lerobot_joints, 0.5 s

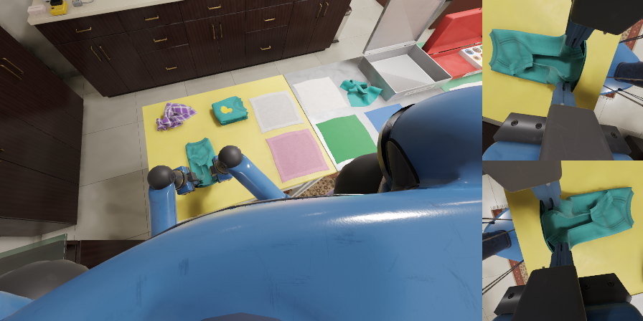R joints -33 -9 123 7 -98 -56, 355 -2 931, 16 26 -95, 99 0 17, 2. L joints -15 -15 129 12 -101 -70, 353 95 931, 16 -26 -95, -99 -4 -15, 3. Torso joints 740. Base. Camera 86 -18 1647, 38 -13 -91, -31 -95 0
{"right_j1.pos": -33.2, "right_j2.pos": -8.8, "right_j3.pos": 123.4, "right_j4.pos": 7.3, "right_j5.pos": -98.3, "right_j6.pos": -56.2, "right_grip.pos": 2, "left_j1.pos": -14.8, "left_j2.pos": -15.2, "left_j3.pos": 129.1, "left_j4.pos": 12.5, "left_j5.pos": -100.8, "left_j6.pos": -70.1, "left_grip.pos": 3, "t1.pos": 739.8, "forward.pos": 0.0, "left.pos": 0.0, "turn_left.pos": 0.0}

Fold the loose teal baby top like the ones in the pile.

{"right_j1.pos": -29.9, "right_j2.pos": -2.3, "right_j3.pos": 120.3, "right_j4.pos": 6.4, "right_j5.pos": -99.9, "right_j6.pos": -59.4, "right_grip.pos": 3, "left_j1.pos": -12.5, "left_j2.pos": -7.7, "left_j3.pos": 125.9, "left_j4.pos": 12.6, "left_j5.pos": -103.2, "left_j6.pos": -71.8, "left_grip.pos": 3, "t1.pos": 739.8, "forward.pos": 0.1, "left.pos": 0.1, "turn_left.pos": 0.0}
